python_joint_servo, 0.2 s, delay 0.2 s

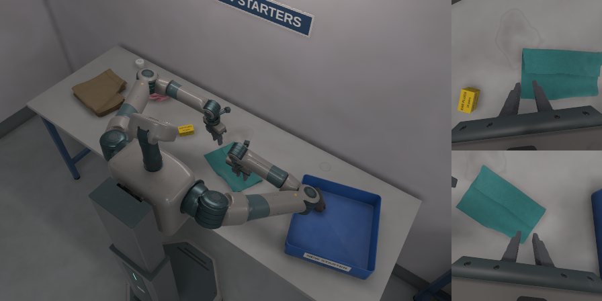R joints 64 36 -76 137 -121 105 -88, 460 -131 116, 24 1 -97, 2 -100 0, 31. L joints 87 32 -99 112 75 -78 69, 574 102 113, 15 -4 -99, -24 -97 0, 32. Torso joints 756. Base. Camera -419 -627 1565, 52 35 -78, 58 -81 2
right.servo_j([1.111, 0.622, -1.328, 2.396, -2.108, 1.827, -1.534])
right.gripper.move(0.031)
left.servo_j([1.517, 0.551, -1.727, 1.962, 1.311, -1.358, 1.206])
left.gripper.move(0.032)
torso.move(0.756)
base.move(0.000, 0.000, 0.000)

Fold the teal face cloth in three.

right.servo_j([1.206, 0.554, -1.421, 2.386, -2.021, 1.864, -1.102])
right.gripper.move(0.034)
left.servo_j([1.531, 0.609, -1.740, 2.070, 1.273, -1.336, 1.112])
